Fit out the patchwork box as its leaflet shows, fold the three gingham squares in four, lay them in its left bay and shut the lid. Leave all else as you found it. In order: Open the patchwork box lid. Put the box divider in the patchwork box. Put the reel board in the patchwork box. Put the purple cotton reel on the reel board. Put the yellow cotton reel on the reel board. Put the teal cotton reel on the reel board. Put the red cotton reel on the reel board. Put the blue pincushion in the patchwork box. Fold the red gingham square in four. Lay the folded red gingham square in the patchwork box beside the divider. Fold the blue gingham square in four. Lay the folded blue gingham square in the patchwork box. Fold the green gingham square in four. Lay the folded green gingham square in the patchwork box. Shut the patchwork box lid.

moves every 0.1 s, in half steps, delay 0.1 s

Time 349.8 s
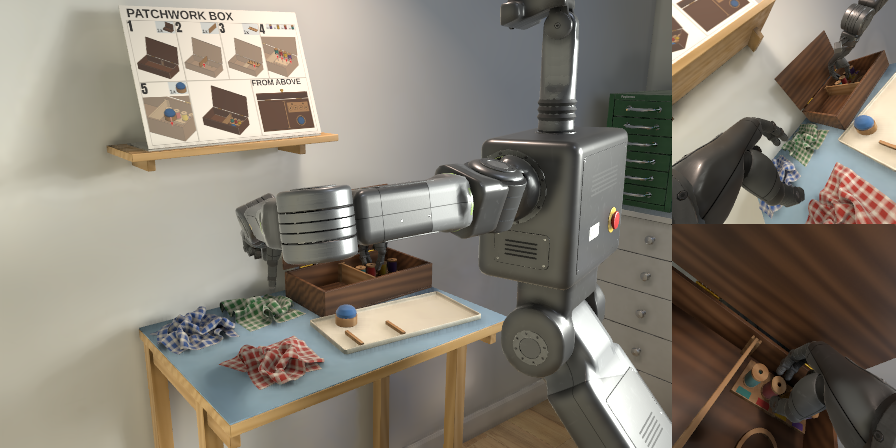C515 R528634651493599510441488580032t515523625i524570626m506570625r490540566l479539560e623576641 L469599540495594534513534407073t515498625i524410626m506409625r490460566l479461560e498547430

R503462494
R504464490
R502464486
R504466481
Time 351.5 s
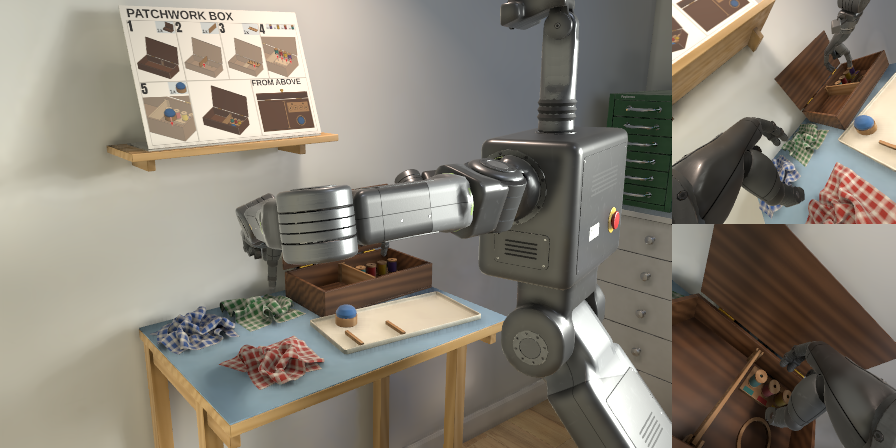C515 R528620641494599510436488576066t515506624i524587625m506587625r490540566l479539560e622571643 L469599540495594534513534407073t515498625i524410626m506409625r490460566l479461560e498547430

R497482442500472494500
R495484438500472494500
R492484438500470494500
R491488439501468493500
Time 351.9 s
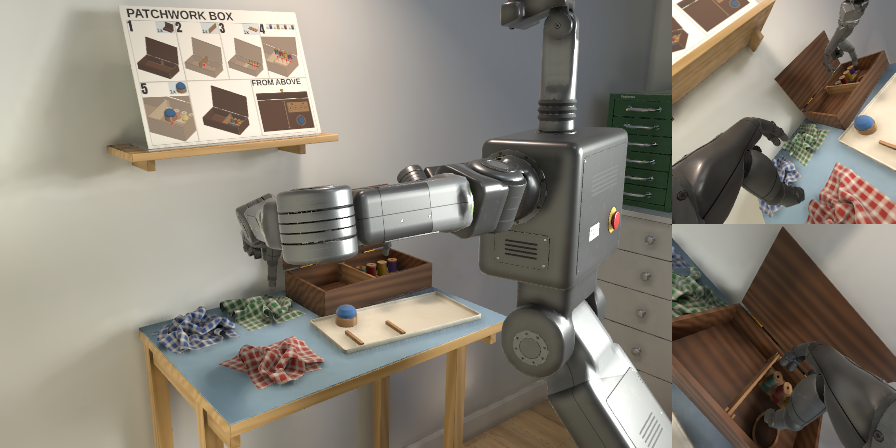C515 R526616628496599509421491561068t515505624i524588625m506588625r490540566l479539560e621569643 L469599540495594534513534407073t515498625i524410626m506409625r490460566l479461560e498547430

R490492444503470494500
R488498445501470496500
R488500448501468496500e480492498
R487500449503468497500
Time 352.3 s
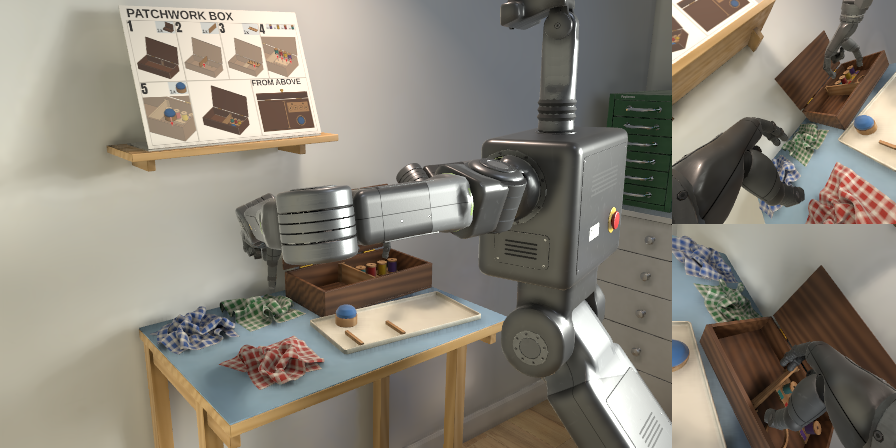C515 R524615616498599510409494541068t515505624i524588625m506588625r490540566l479539560e616568642 L469599540495594534513534407073t515498625i524410626m506409625r490460566l479461560e498547430

R487500452503470497500
R487502452501470499500
R487502455501470499500
R486504454503468497500
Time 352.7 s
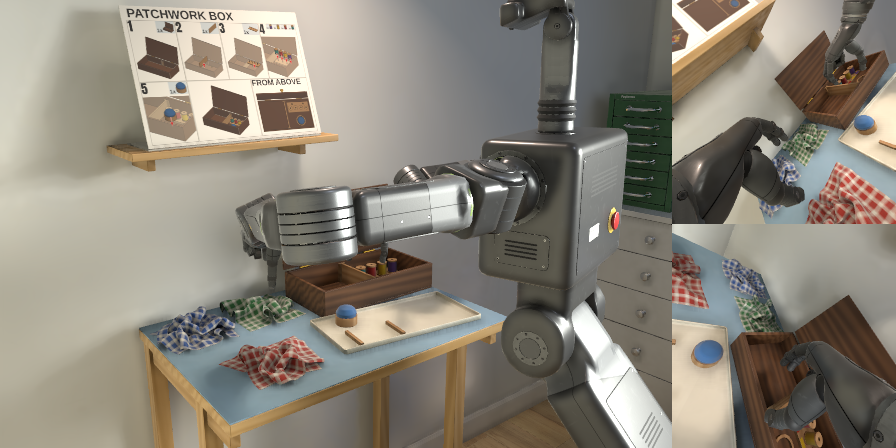C515 R521616606497599512402495520068t515505624i524588625m506588625r490540566l479539560e612567641 L469599540495594534513534407073t515498625i524410626m506409625r490460566l479461560e498547430

R486504457503468497500
R486506457503468497500
R484506458503468497500e474492492
R484506458503470497500e473492491
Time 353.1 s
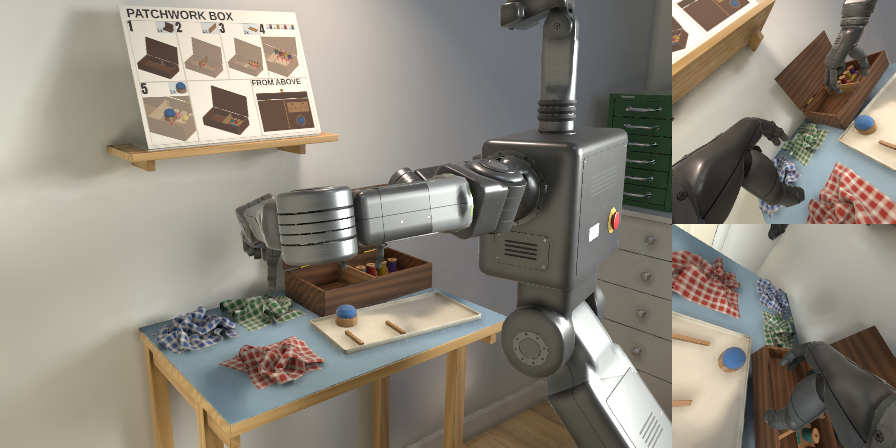C515 R518617597497599513400497499068t515505624i524588625m506588625r490540566l479539560e607567640 L469599540495594534513534407073t515498625i524410626m506409625r490460566l479461560e498547430

R485508461501470499500e474496490
R485512461501470499500
R485514464501472499500
R483520462503474500500
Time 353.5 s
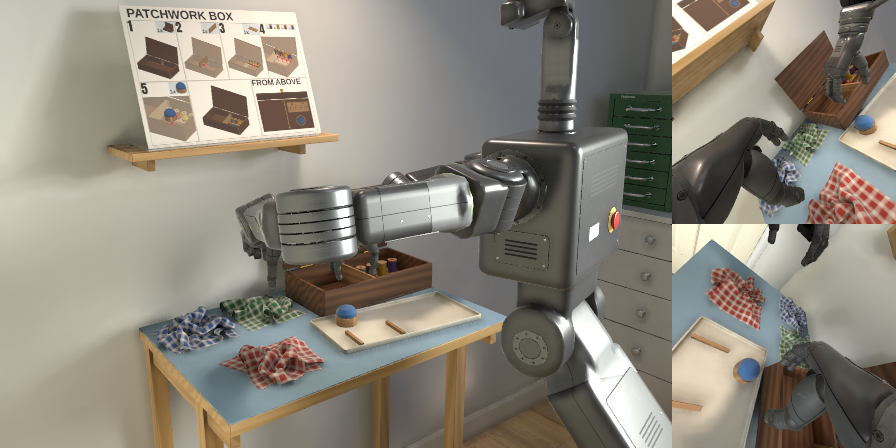C515 R513620588496599515403500474068t515505624i524588625m506588625r490540566l479539560e601566637 L469599540495594534513534407073t515498625i524410626m506409625r490460566l479461560e498547430

R485530467503480500500
R488538472503484500500
R489538479501488501500
R494532483500490503500
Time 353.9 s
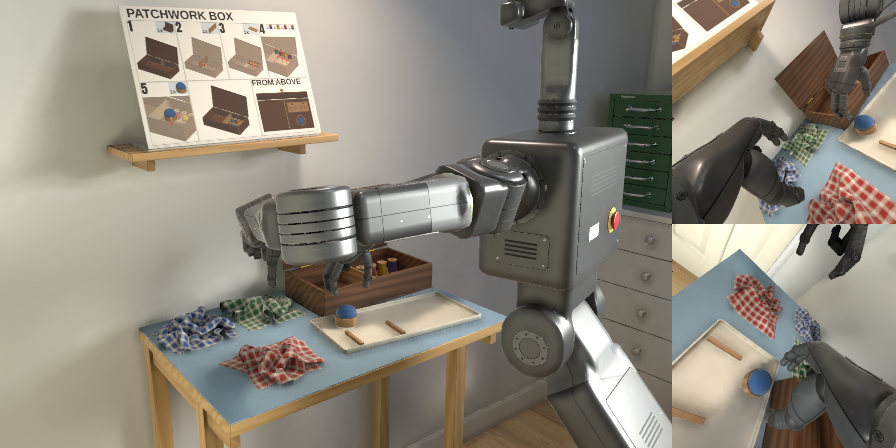C515 R510627581494599516408501461068t515505624i524588625m506588625r490540566l479539560e595569634 L469599540495594534513534407073t515498625i524410626m506409625r490460566l479461560e498547430

R497522489501492501500
R498512493
hold
hold
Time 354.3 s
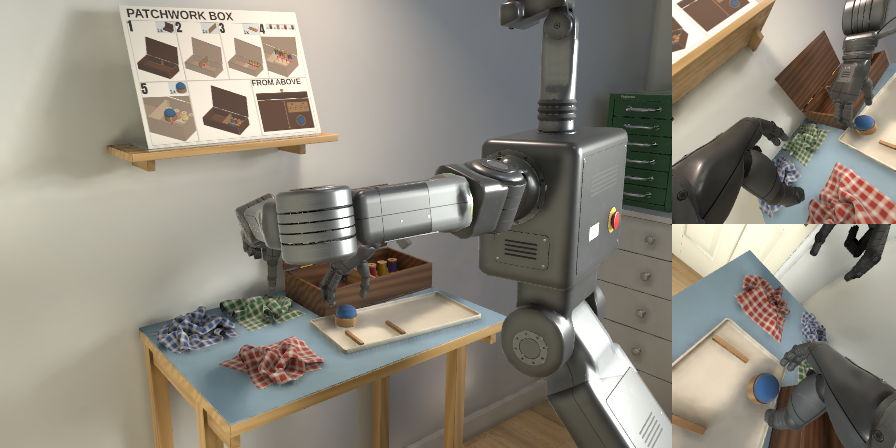C515 R508631579493598516410501456068t515505624i524588625m506588625r490540566l479539560e593572632 L469599540495594534513534407073t515498625i524410626m506409625r490460566l479461560e498547430

hold
hold
hold
R503498503
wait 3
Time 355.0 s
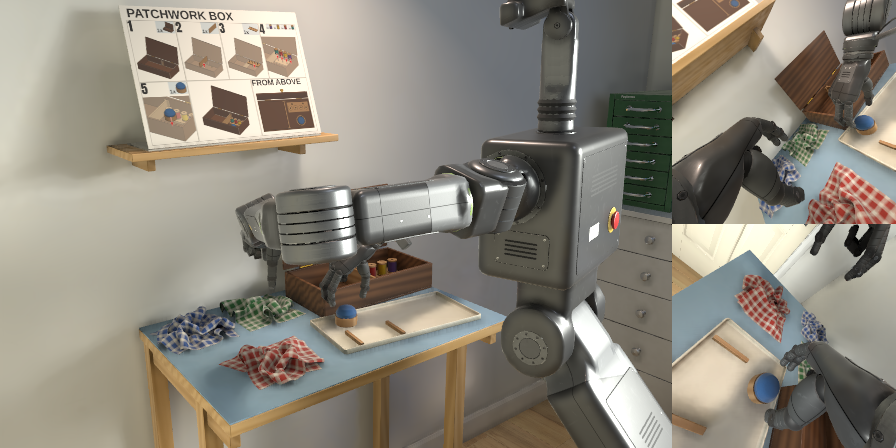C515 R508631579493598516410501456068t515505624i524588625m506588625r490540566l479539560e594572632 L469599540495594534513534407073t515498625i524410626m506409625r490460566l479461560e498547430

R503504500
R503510500
R503516500
R503522500499500501500
R501526499
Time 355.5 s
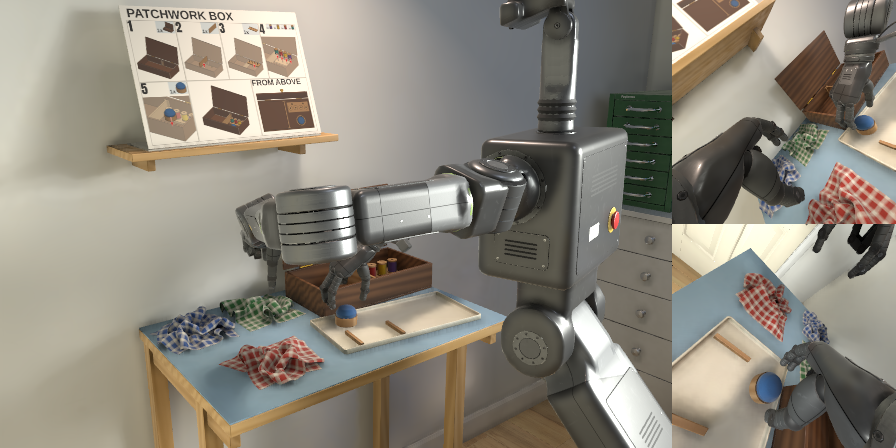C515 R508634579493598516410501456068t515505624i524588625m506588625r490540566l479539560e594574631 L469599540495594534513534407073t515498625i524410626m506409625r490460566l479461560e498547430

R501526501
R501524501e497506497
R501522501500498500500e497506497
R501518501e498508496
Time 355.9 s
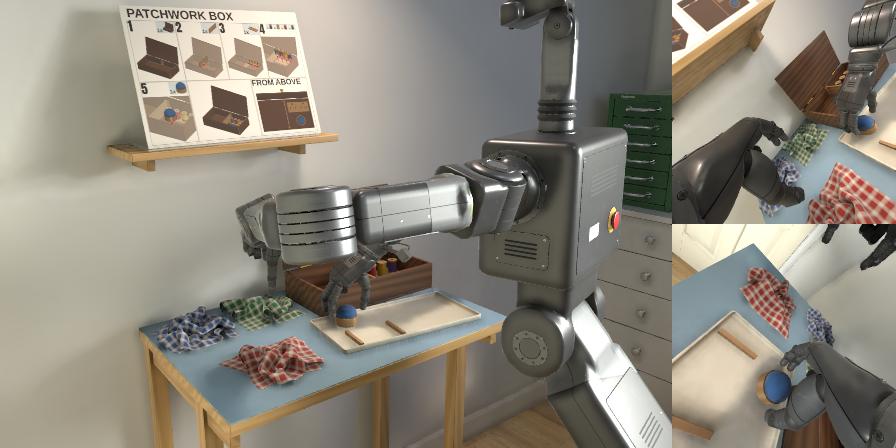C515 R508639579493598516410500456068t515505624i524588625m506588625r490540566l479539560e594577631 L469599540495594534513534407073t515498625i524410626m506409625r490460566l479461560e498547430

R501512499
R503506500499500501500
hold
hold
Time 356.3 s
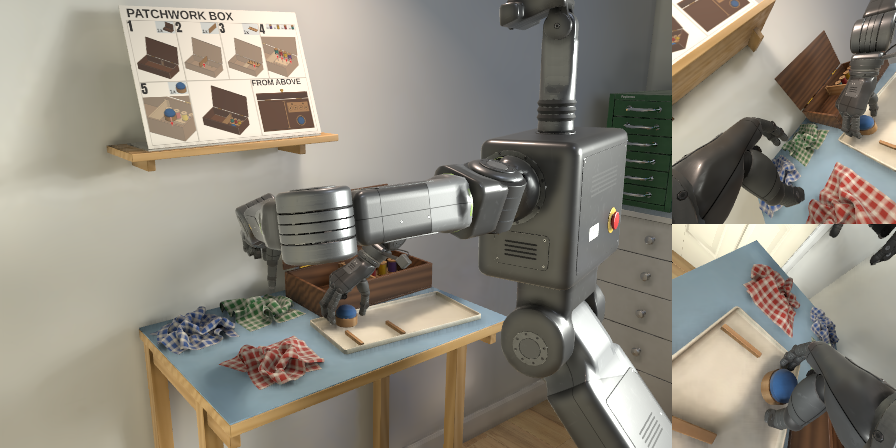C515 R508643579492599515410500456068t515505624i524588625m506588625r490540566l479539560e594578630 L469599540495594534513534407073t515498625i524410626m506409625r490460566l479461560e498547430

Rt500505500i500496500m500497500
Rt500507500i500494500m500495500
Ri500494500m500495500
Rt500505500i500494500m500495500
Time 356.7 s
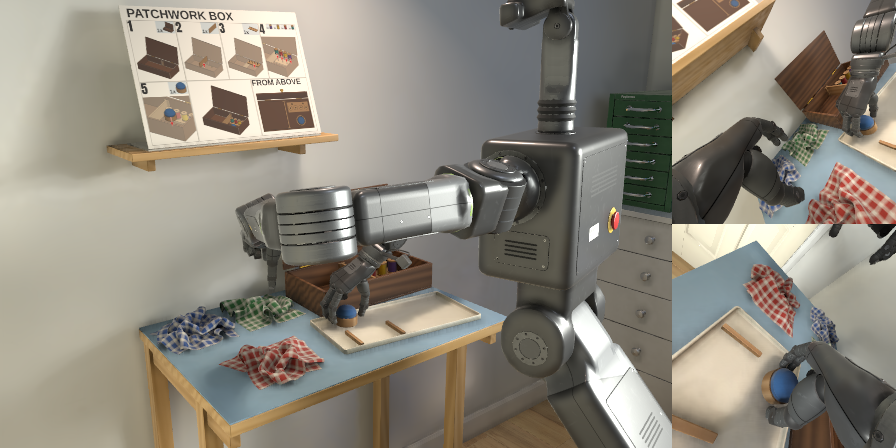C515 R508643579492599515410500456062t515509624i524585625m506586625r490540566l479539560e594578630 L469599540495594534513534407073t515498625i524410626m506409625r490460566l479461560e498547430

Rt500504500i500494500m500495500
Rt500504500i500495500m500495500
Rt500504500i500495500m500495500
Rt500499500i500501500m500495500
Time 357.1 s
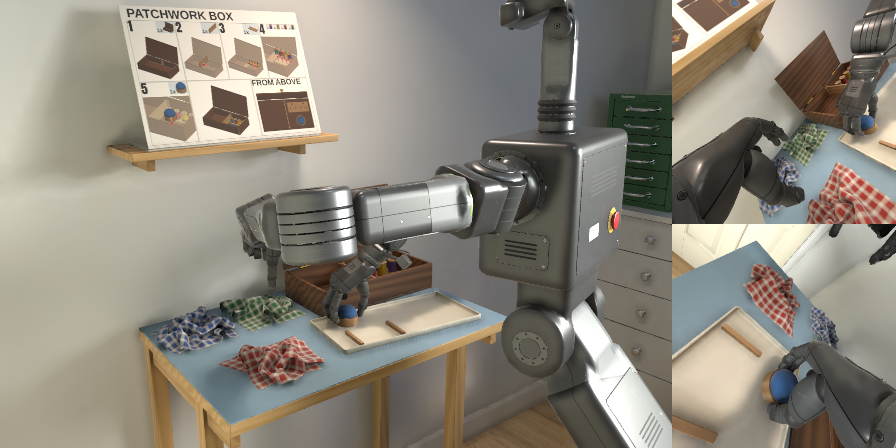C515 R508643579492599515410500456050t515514624i524578625m506580625r490540566l479539560e594578630 L469599540495594534513534407073t515498625i524410626m506409625r490460566l479461560e498547430

Rt500501500i499500500m500499500
Rt500507500i499498500m500499500r500500499l500500499
Rt500512499i500495500m500497499r500500497l500500497
Rt501513499i500494500m500495499l501500497
Ri500493499m500493498r500500497
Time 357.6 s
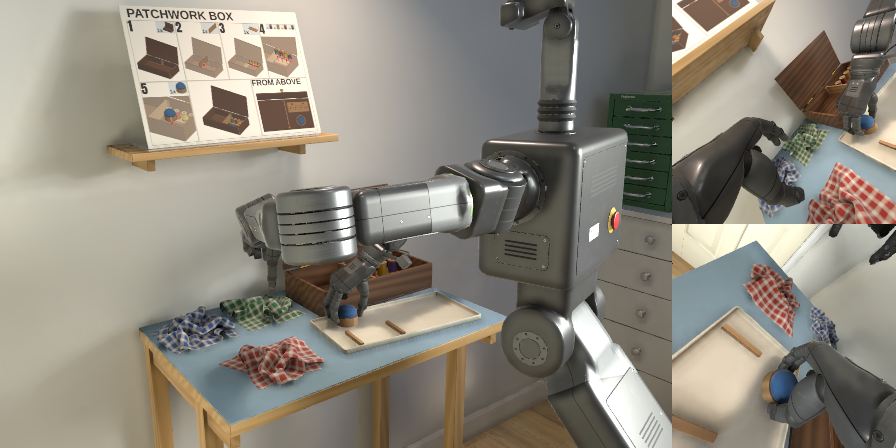C515 R508643579492599515410500456048t515515624i523578625m506578626r490540565l479539559e594578630 L469599540495594534513534407073t515498625i524410626m506409625r490460566l479461560e498547430

Rt501512498r500500497l501501497
Rr500500497
Rr500500497l500500498
Rr500500497l500500498
R501496499
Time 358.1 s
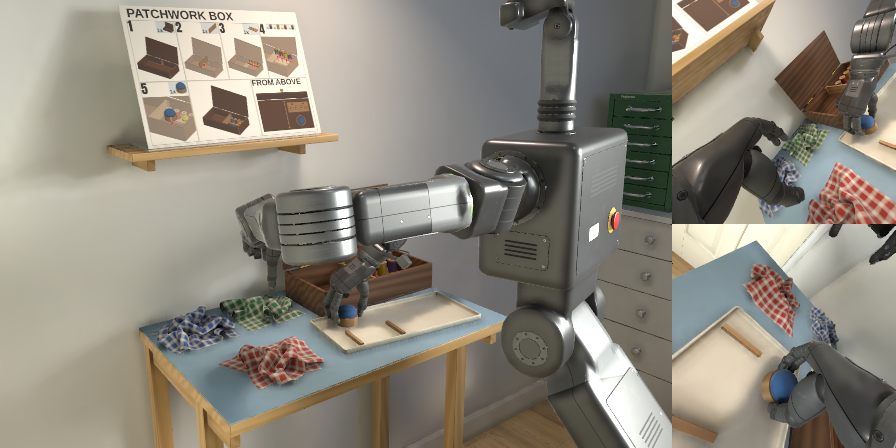C515 R508643579492599515410500456047t515515624i524577625m506577625r491540561l479540554e594578630 L469599540495594534513534407073t515498625i524410626m506409625r490460566l479461560e498547430

R501492499
R503488500r499501498l500501498
R503478503
R503468503
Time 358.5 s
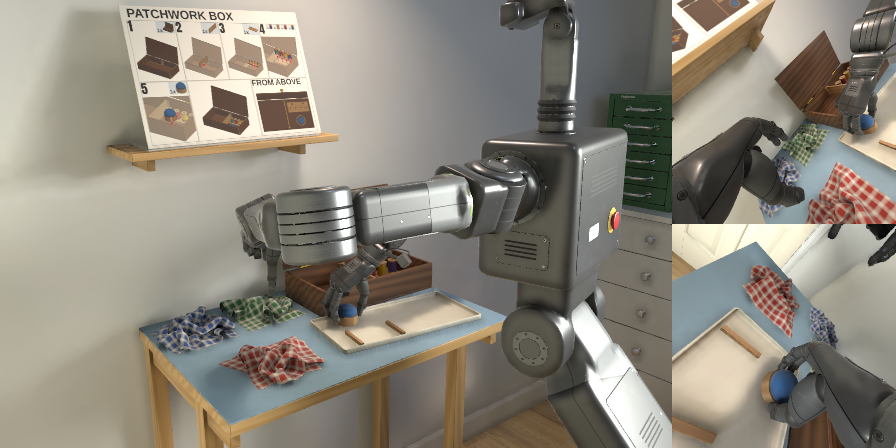C515 R508642579492599515410500456047t515515624i524577625m506577625r490540558l479540552e594578630 L469599540495594534513534407073t515498625i524410626m506409625r490460566l479461560e498547430

R504460501m500494499r500501499l500501499
R504454501
R506452503
R507452507r500502499
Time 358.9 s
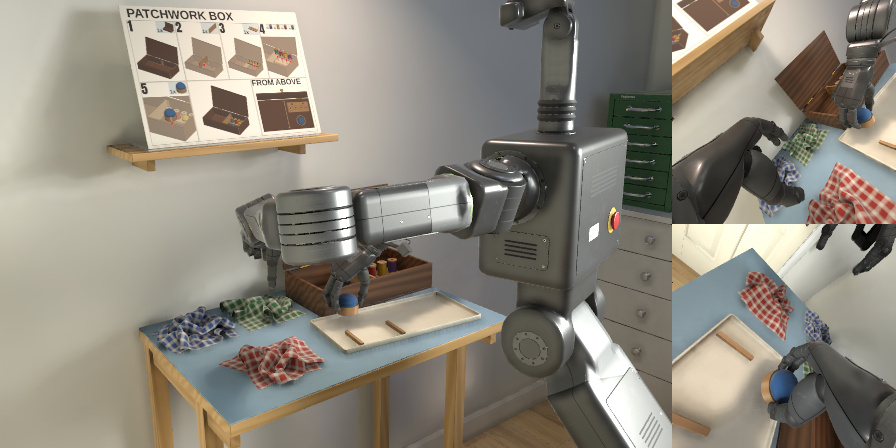C515 R509635579492599515410500456047t515515624i524577625m507577625r490541557l478541551e594574632 L469599540495594534513534407073t515498625i524410626m506409625r490460566l479461560e498547430

R518458516
R525464529
R534470540e536470526
R540472551
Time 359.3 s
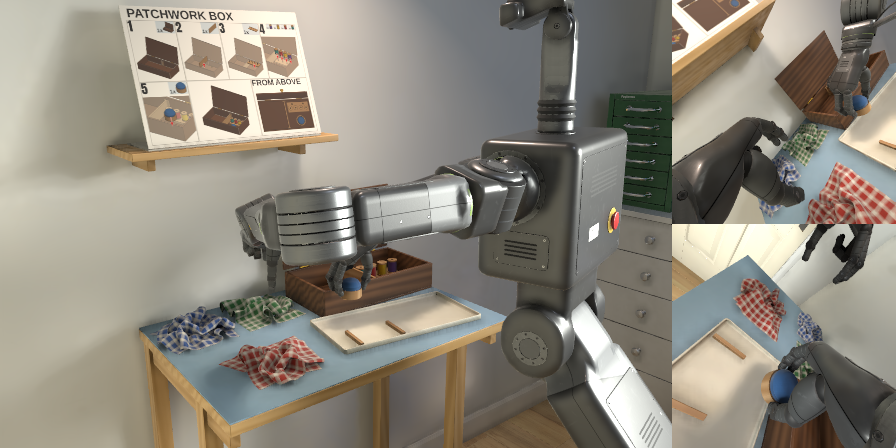C515 R511626582492599515410499456047t515515624i524577625m507577625r490543556l478542551e598569635 L469599540495594534513534407073t515498625i524410626m506409625r490460566l479461560e498547430

R543478557
R544484558
R543490559
R539494555500498500500t502513499i499494499
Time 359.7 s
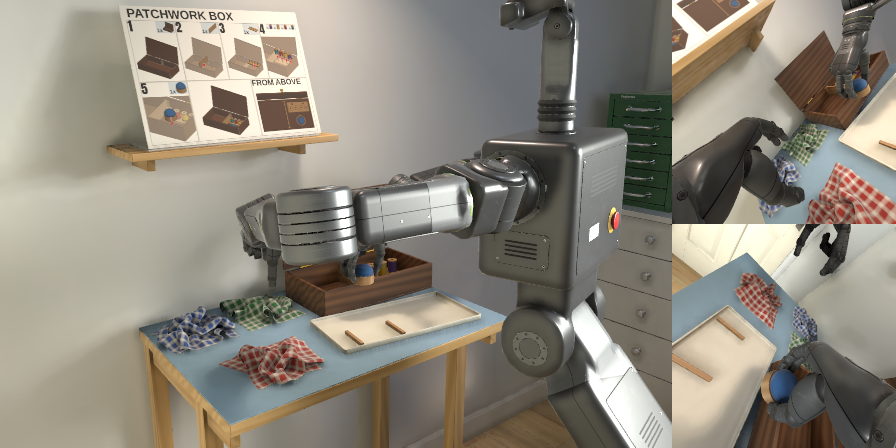C515 R520622594492599515410499456047t515515624i524577625m507577625r490543556l478542551e610564641 L469599540495594534513534407073t515498625i524410626m506409625r490460566l479461560e498547430

R536496555
R534498557501496499500
R533498558499496499500
R532498560499496499500
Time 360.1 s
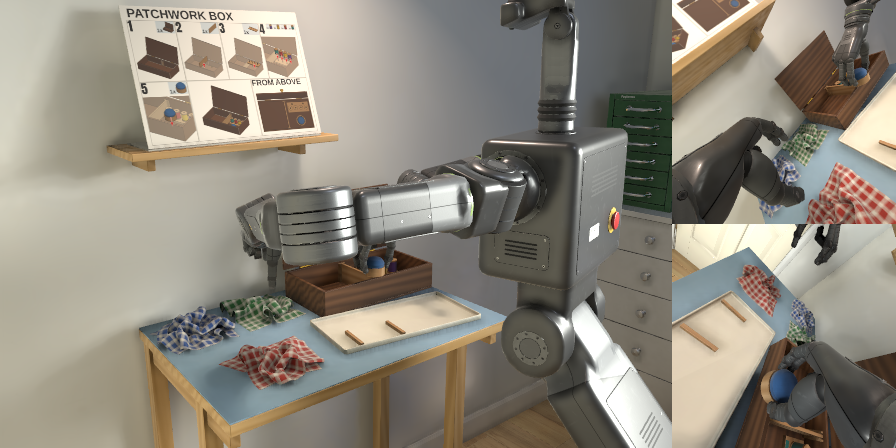C515 R527621606492598515411500454047t516515625i524577625m507577625r490543556l478542551e621562645 L469599540495594534513534407073t515498625i524410626m506409625r490460566l479461560e498547430

R532498560500496500500e544486506
R532498560500496500500e543486504
R530498558500496500500
R530500556500494500500
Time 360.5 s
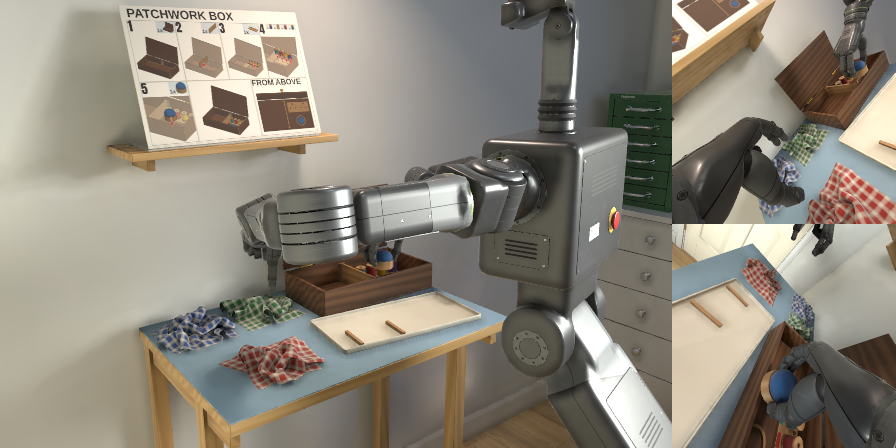C515 R533621619492599514413500451047t516515625i524577625m507577625r490543556l478542551e631559646 L469599540495594534513534407073t515498625i524410626m506409625r490460566l479461560e498547430

R529500554
R527502550500496500500
R527516547
R526532546
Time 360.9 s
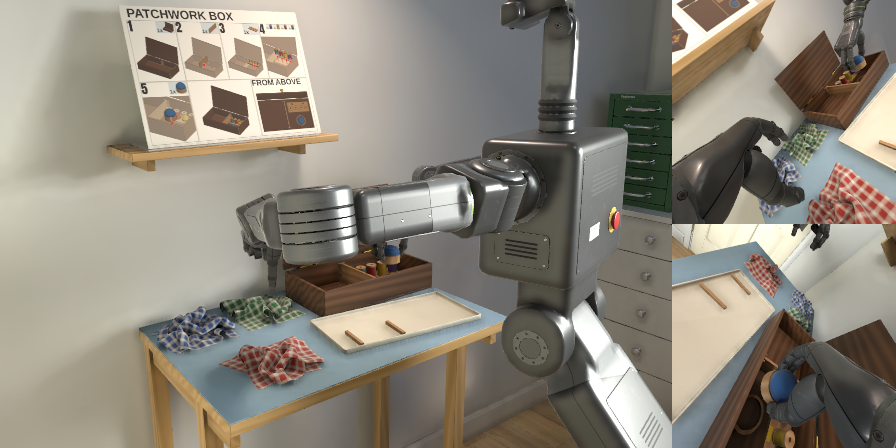C515 R538621629491599514414499449047t516515625i524577625m507577625r490543556l478542551e638559646 L469599540495594534513534407073t515498625i524410626m506409625r490460566l479461560e498547430

R519544532
R512548519
R506548508e496514499
R503544503
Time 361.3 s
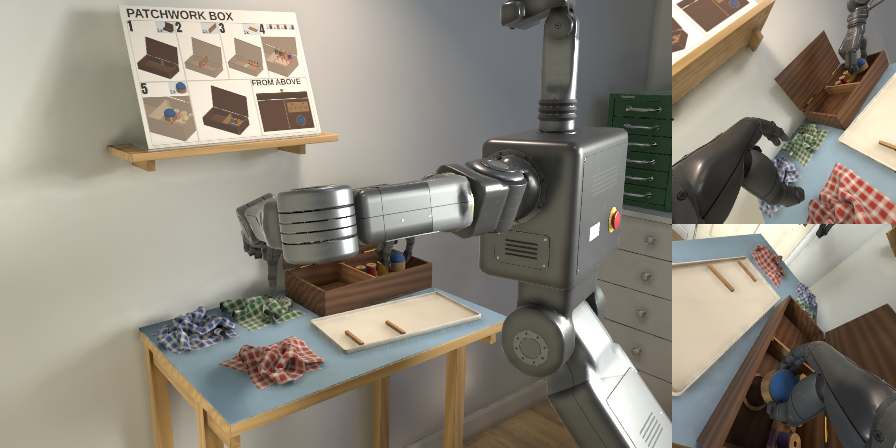C515 R543630637491599514415500448047t516515625i524577625m507577625r490543556l478542551e641563645 L469599540495594534513534407073t515498625i524410626m506409625r490460566l479461560e498547430

R501536499
R503528500
R503520500
R501510499t500513498
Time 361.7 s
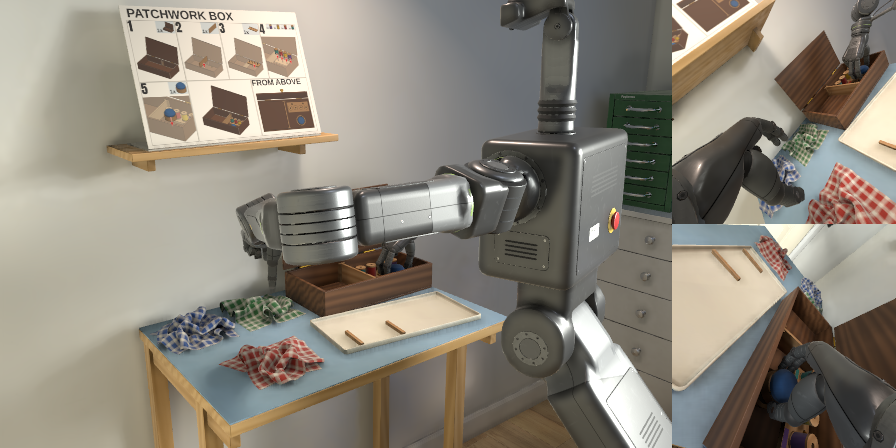C515 R543638638491599514414500448047t516515625i524577625m507577625r490543556l478542551e640566645 L469599540495594534513534407073t515498625i524410626m506409625r490460566l479461560e498547430

R501504499
hold
hold
hold
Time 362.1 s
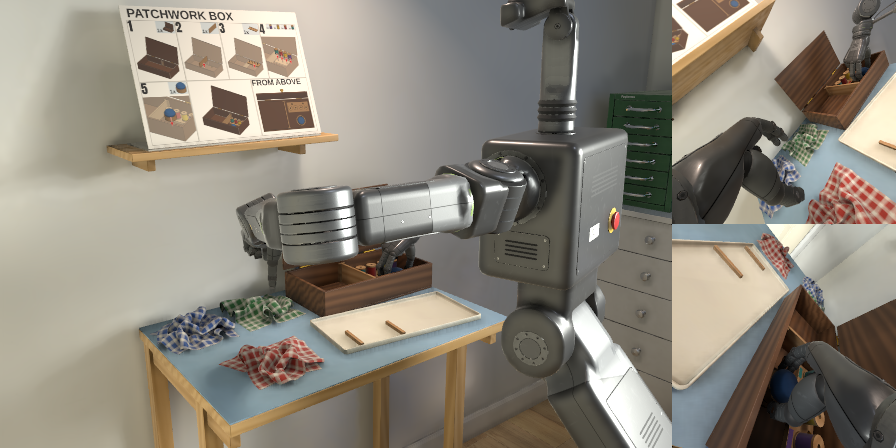C515 R543640638491599514414500448047t516515624i524577625m507577625r490543556l478542551e640567645 L469599540495594534513534407073t515498625i524410626m506409625r490460566l479461560e498547430

hold
R500500500
R500502500
R501504499
R503504500
R503504500
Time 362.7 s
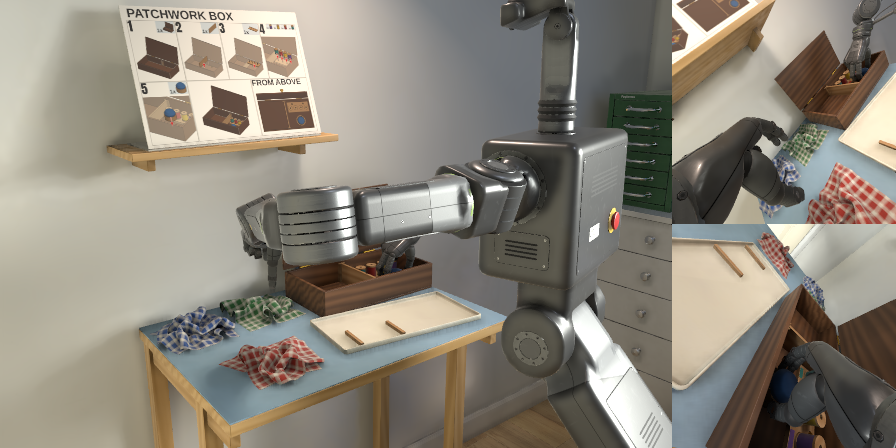C515 R543641637491599514414500448047t516515624i524577625m507578625r490543556l478542551e639567645 L469599540495594534513534407073t515498625i524410626m506409625r490460566l479461560e498547430

R501504501
R501506501
hold
R501504501
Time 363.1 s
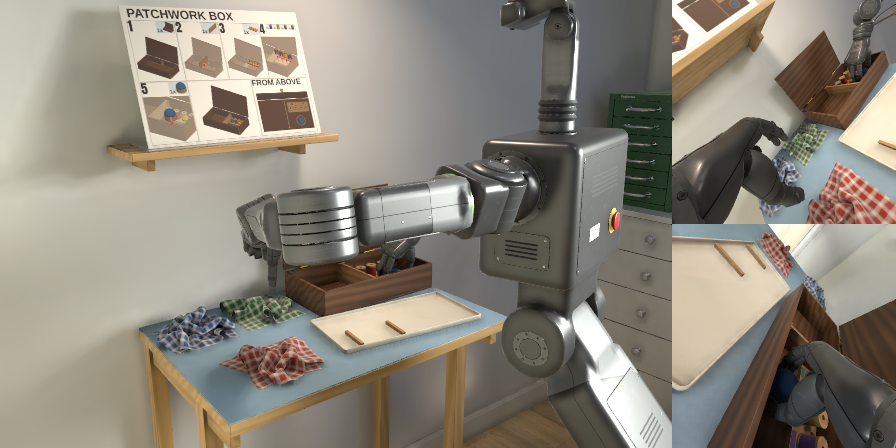C515 R543642637491599514414500448047t516516624i524577625m507578625r490543556l478542551e639567645 L469599540495594534513534407073t515498625i524410626m506409625r490460566l479461560e498547430

hold
hold
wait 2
R501498501
R501496501
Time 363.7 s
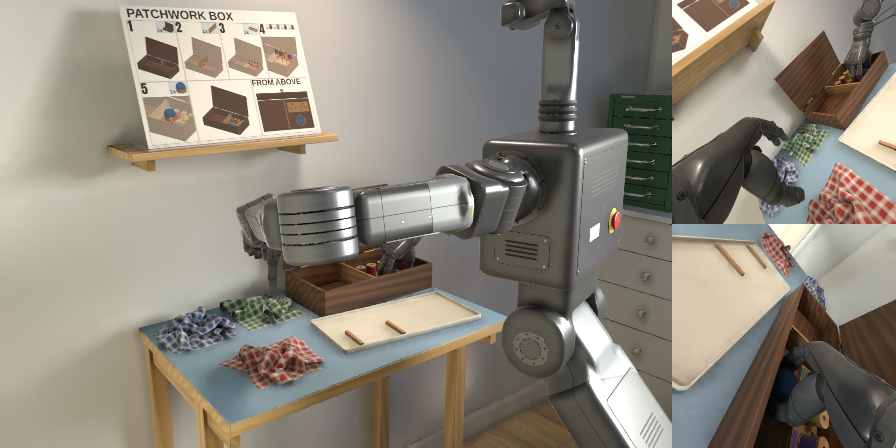C515 R543642637491599514414500448047t516516624i524577625m507577625r490543556l478542551e639568645 L469599540495594534513534407073t515498625i524410626m506409625r490460566l479461560e498547430

R500496503
R500496503
R499496501
R497496500
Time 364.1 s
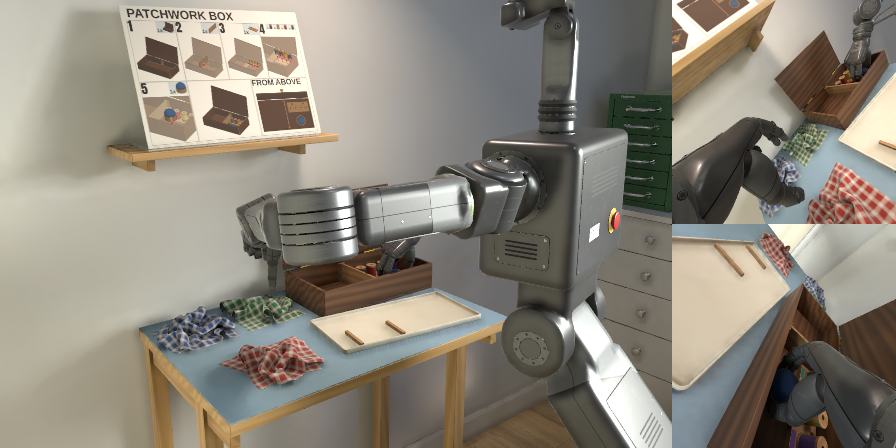C515 R543642637491599514414500448047t516516624i524577625m507578625r490543556l478542551e639567645 L469599540495594534513534407073t515498625i524410626m506409625r490460566l479461560e498547430

R497498500
R497500500
hold
R500502500t499512498m500495499
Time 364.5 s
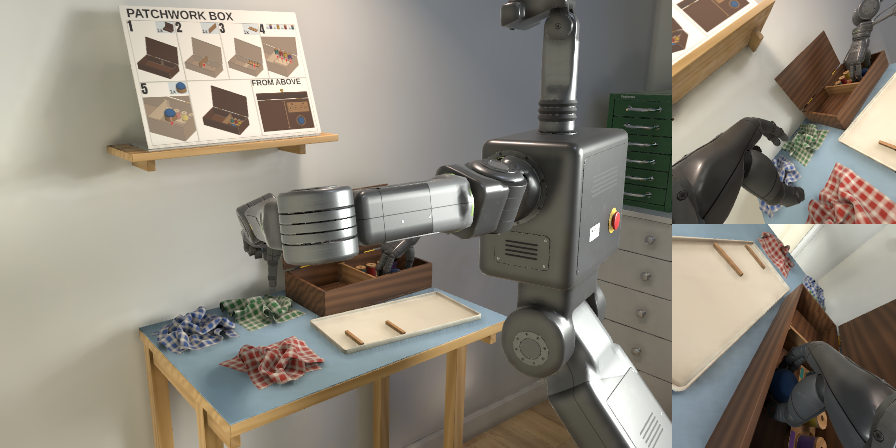C515 R543641637491599514414500448047t516515624i524577625m506577625r490543556l478542551e639567645 L469599540495594534513534407073t515498625i524410626m506409625r490460566l479461560e498547430

R500504500
R499506501
R499504501
hold
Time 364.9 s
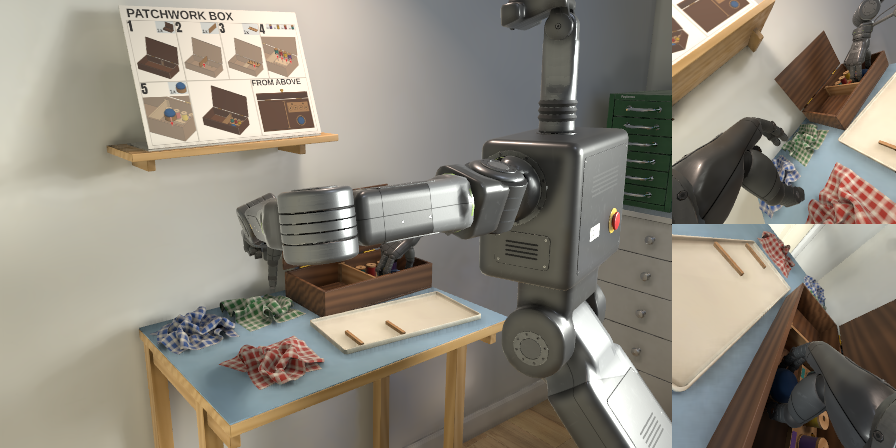C515 R543642637491599514414500448047t516515624i524577625m506577625r490543556l478542551e639568645 L469599540495594534513534407073t515498625i524410626m506409625r490460566l479461560e498547430

hold
R499500501
R500498503t499510499i499495500m500497500
Rt499503500i500498500m500499500
Rt500499500i500501500m500501500
Rt500499500i500501500
Rt500498500i500502500m500502500
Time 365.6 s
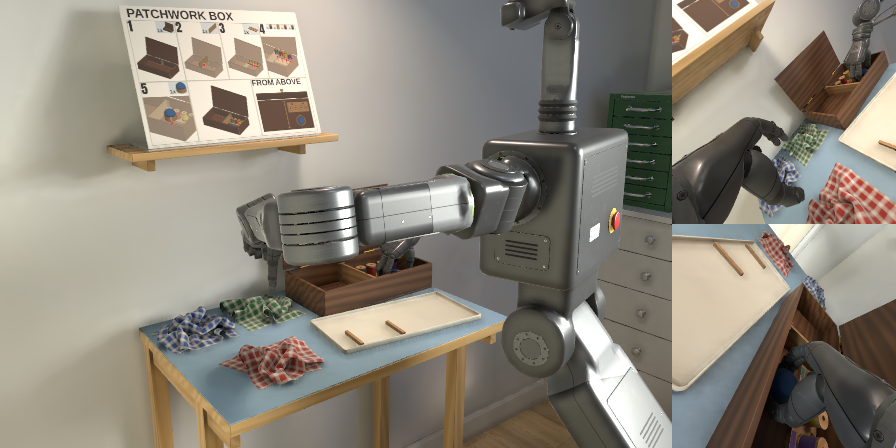C515 R543642637491599514414500448049t516514624i524577625m507577625r490543556l478542551e639568645 L469599540495594534513534407073t515498625i524410626m506409625r490460566l479461560e498547430

Rt500498500i500502500m500503500
R501498499t500494500i500506500m500507500r500499501l500499501
Rt499495500r500499502
Rt499497500r500498506l500499504
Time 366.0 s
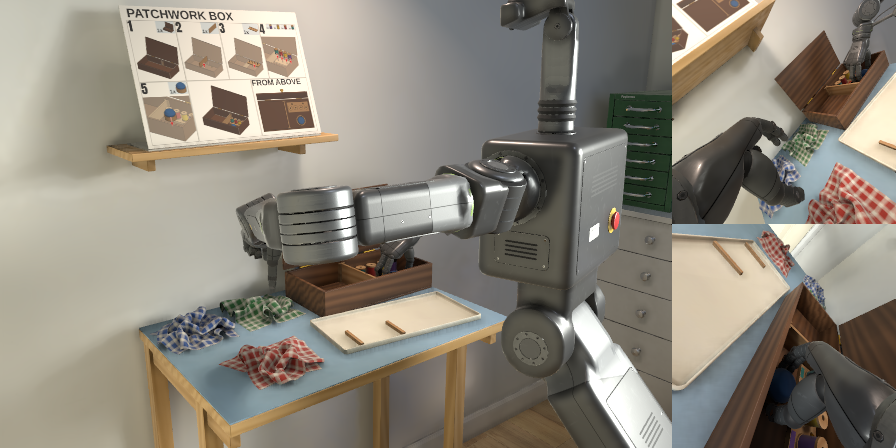C515 R543642638491599514414500448053t516512624i524580625m507580625r490543556l478541551e639568645 L469599540495594534513534407073t515498625i524410626m506409625r490460566l479461560e498547430

Rt499500500r500499504l500499504
Ri499501500r500497504l501499506
Rr500498503
Rr500499503l501499504
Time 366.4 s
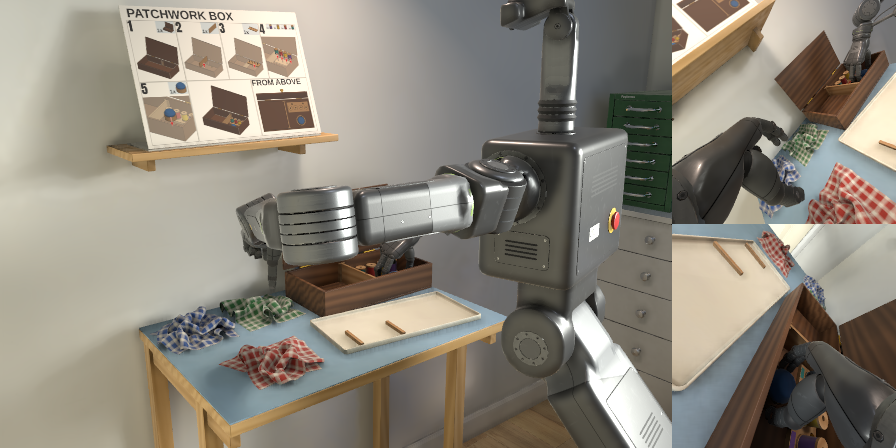C515 R543642638491599514414500448062t515508624i524585625m507585625r490540561l478540556e639568645 L469599540495594534513534407073t515498625i524410626m506409625r490460566l479461560e498547430

Rl500500502
Rr500501502
hold
hold
Rr500501501
R500500500
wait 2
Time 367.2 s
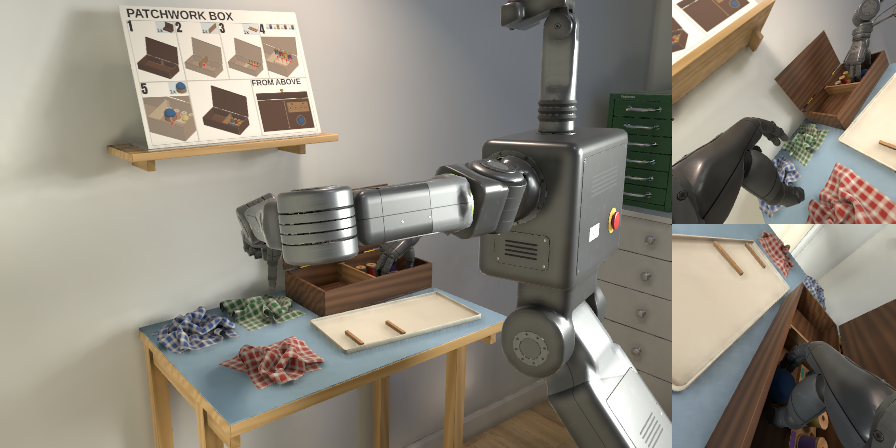C515 R543642638491599514414500448062t515508624i523585625m507585625r490540566l478539559e639568645 L469599540495594534513534407073t515498625i524410626m506409625r490460566l479461560e498547430

R501498499
hold
R501494499
R501490501
R501480501
R501468499
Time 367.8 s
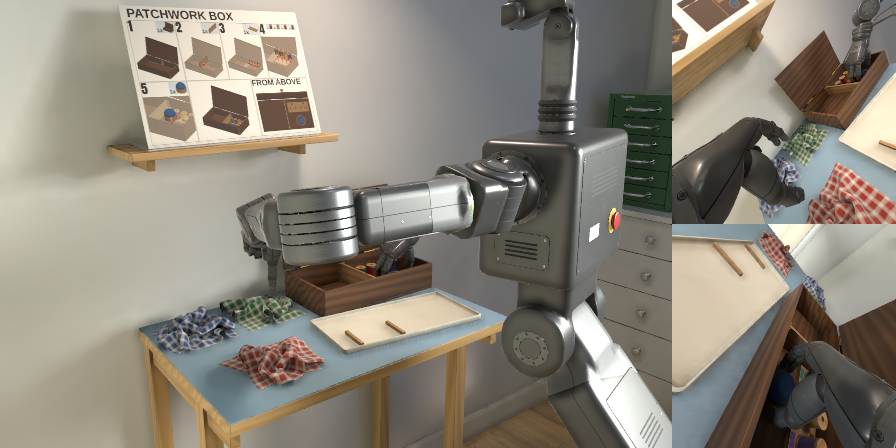C515 R542641637491599514414500448062t515508624i523585625m507585625r490541566l478539559e639568645 L469599540495594534513534407073t515498625i524410626m506409625r490460566l479461560e498547430

R501454499
R501444501500502500500e510472504
R500436500499510501500e513468504
R501432496496520502500e516466504
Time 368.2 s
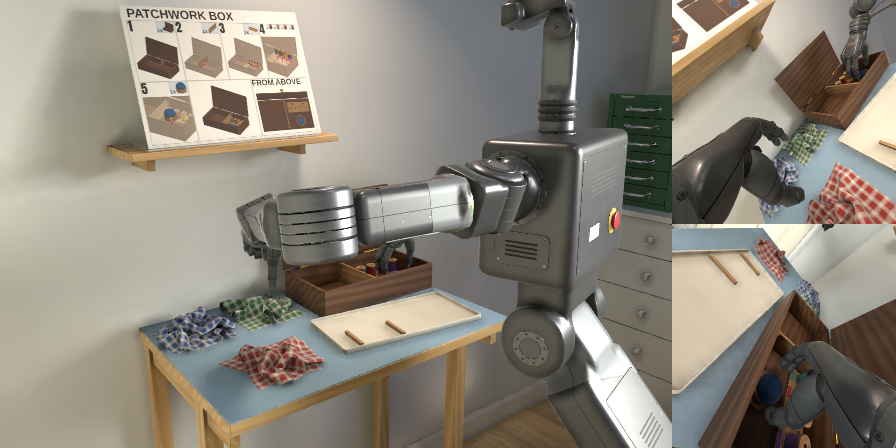C515 R542633637491599514414500449062t515508624i523585625m507585625r490541566l478539559e640564645 L469599540495594534513534407073t515498625i524410626m506409625r490460566l479461560e498547430

R501436493493528504500
R500440492493530504500
R498448490493530504500
R498454487493528504500
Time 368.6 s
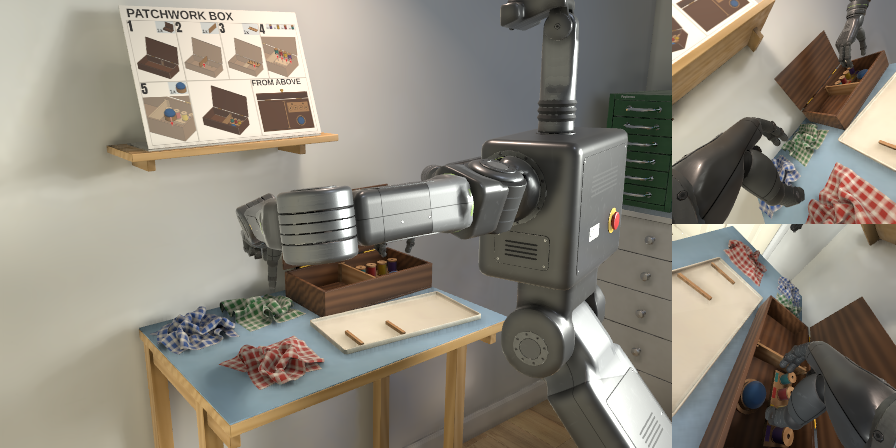C515 R542619636491599512406496465062t515508624i523585625m507585625r490541566l478539559e644558646 L469599540495594534513534407073t515498625i524410626m506409625r490460566l479461560e498547430

R500460486495528506500
R499464483495530506500
R498466482492530506500
R497466480492530506500
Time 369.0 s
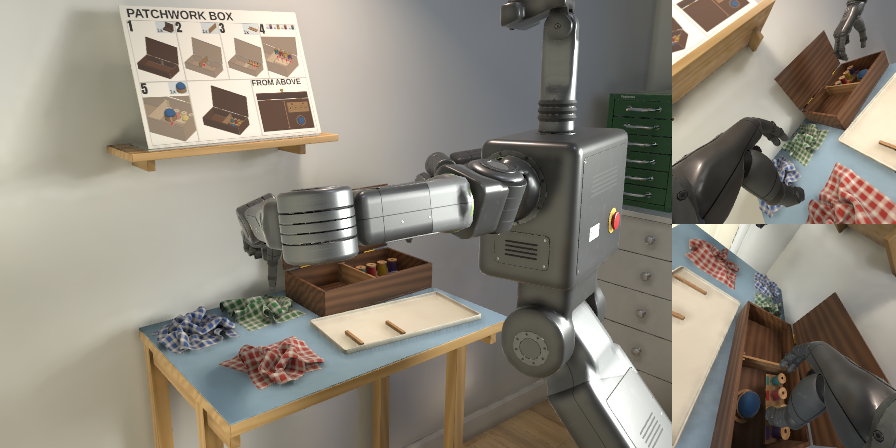C515 R542611633489599510401491486062t515508624i523585625m507585625r490541566l478539559e647556646 L469599540495594534513534407073t515498625i524410626m506409625r490460566l479461560e498547430

R498470479495528506500
R498474476495528506500
R496478475493528504500
R496482472493528504500
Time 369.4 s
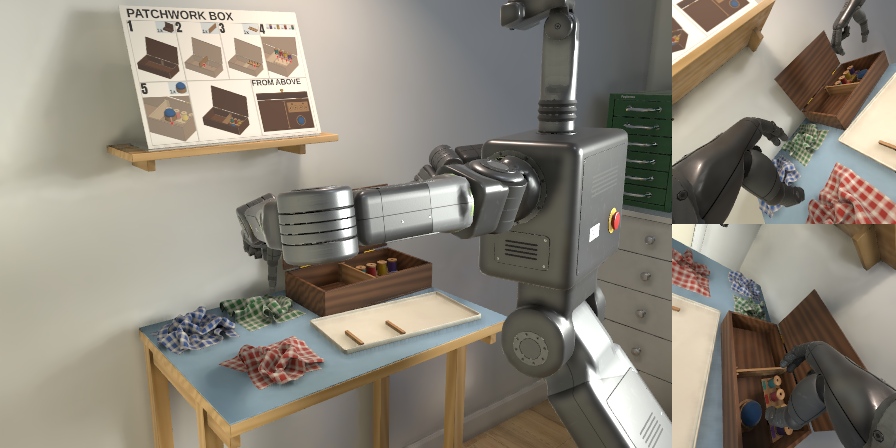C515 R541605629487599508401486507062t515508624i523585625m507585625r490541566l478539559e647555646 L469599540495594534513534407073t515498625i524410626m506409625r490460566l479461560e498547430

R496486472493526504500
R496492475495524506500
R497496483496518504500
R500496489497510503500
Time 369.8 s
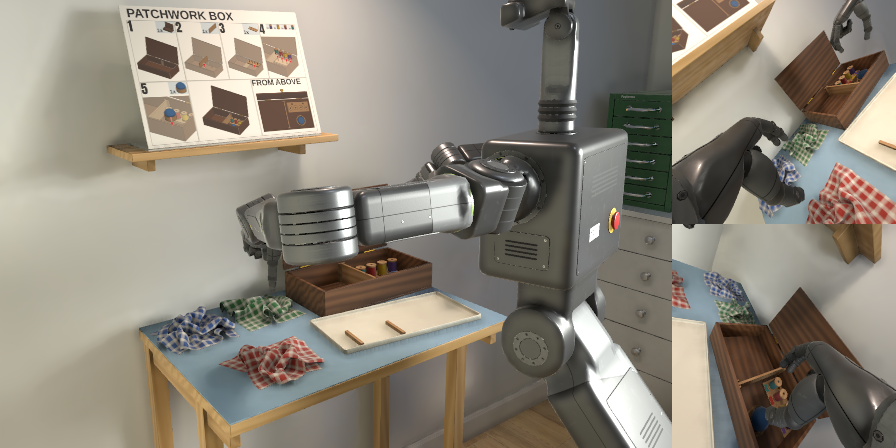C515 R540602623485599506405484527062t515508624i523585625m507585625r490541566l478539559e643557646 L469599540495594534513534407073t515498625i524410626m506409625r490460566l479461560e498547430

hold
R501500499500502500500
hold
hold
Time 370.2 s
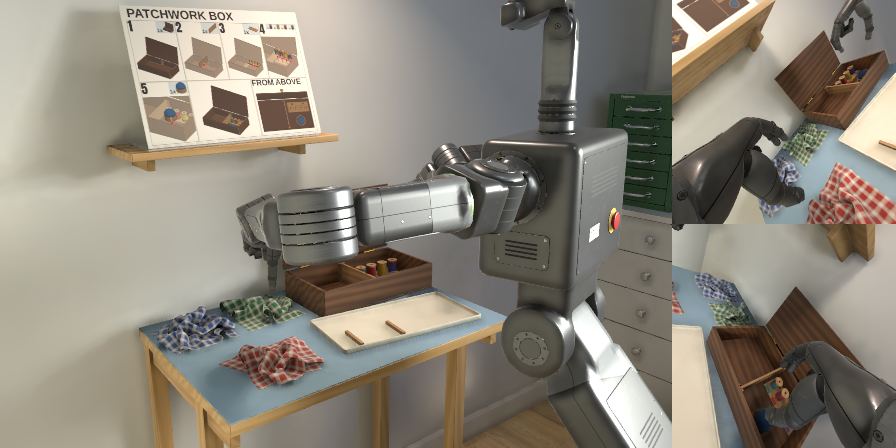C515 R539601621483598506407483531062t515508624i523585625m507585625r490541566l478539559e642558646 L469599540495594534513534407073t515498625i524410626m506409625r490460566l479461560e498547430

hold
B500502499
B499507497
B498516495
B497525492
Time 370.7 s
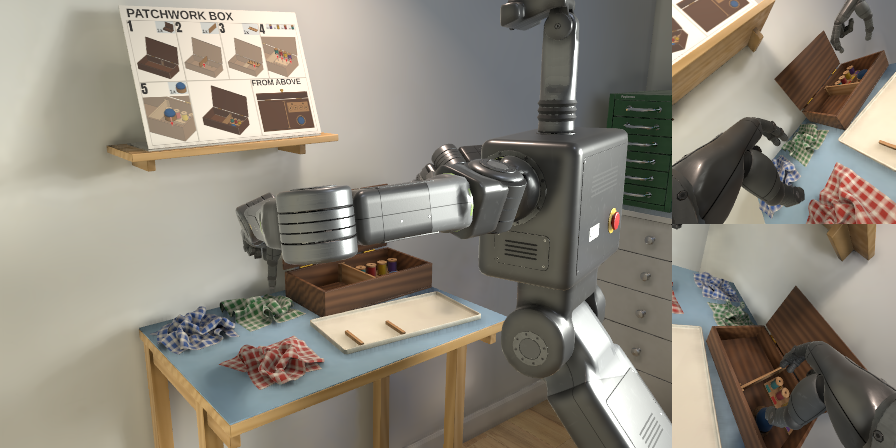C515 R539602621484598506407483532062t515508624i523585625m507585625r490541566l478539559e641558645 L469599540495594533512534407073t515498625i524410626m506409625r490460566l479461560e497547429

B496533489
B495541486
B494547483
B493552482
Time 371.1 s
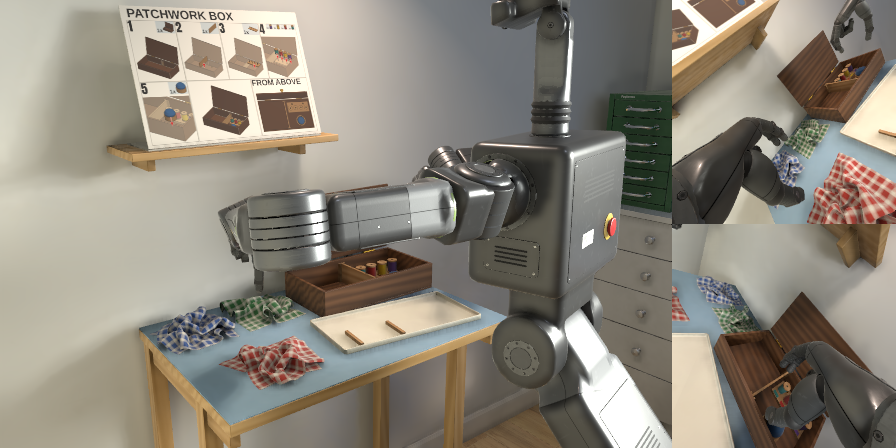C515 R535602612484598506408483535062t515508624i523585625m507585625r490541566l478539559e638558633 L462599533496594534510534406073t515498625i524410626m506409625r490460566l479461560e487547421

B493556480
B493561479
B493562478
B492564478
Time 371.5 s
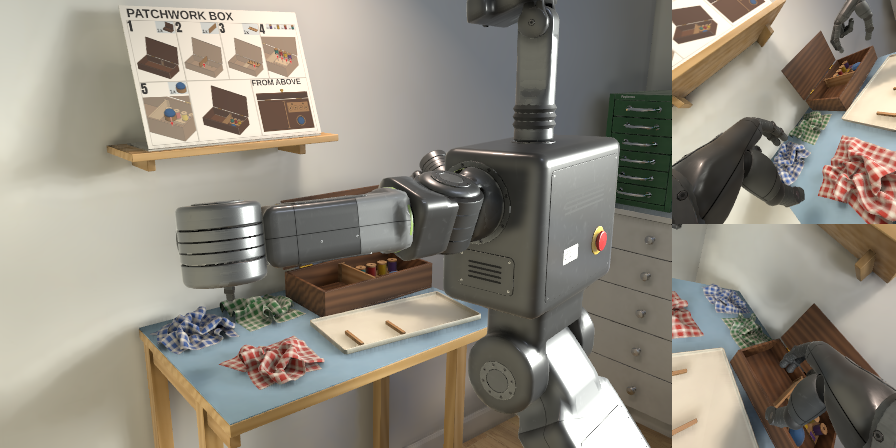C515 R528602595484598507410483540062t515508624i523585625m507585625r490541566l478539559e631558610 L450599521498594534504534406073t515498625i524410626m506409625r490460566l479461560e468547408

B492564478
B493563478
B493562478
B493559479
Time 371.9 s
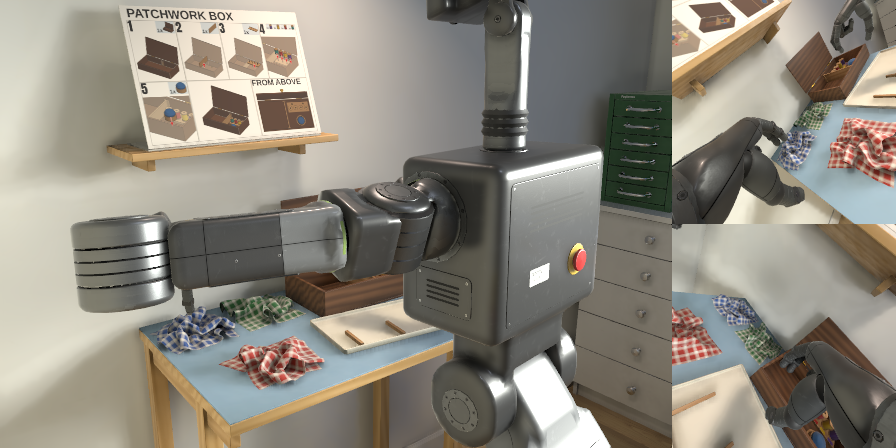C515 R517601577485598508413483546062t515508624i523585625m507585625r490541566l478539559e622558585 L435599508501594534498534406073t515498625i524410626m506409625r490460566l479461560e446547394

B493554482
B494549484
B495542485
L504496504500500500500 B496536487
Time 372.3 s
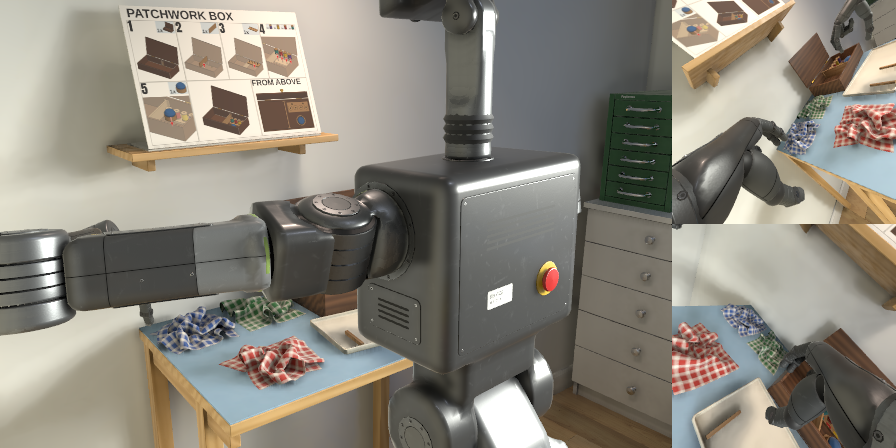C515 R507601562485598509416483551062t515508624i523585625m507585625r490541566l478539559e613558564 L421599497503594534493534406073t515498625i524410626m506409625r490460566l479461560e426547384

L504498504 B497528490
B497520493
B498511496
hold
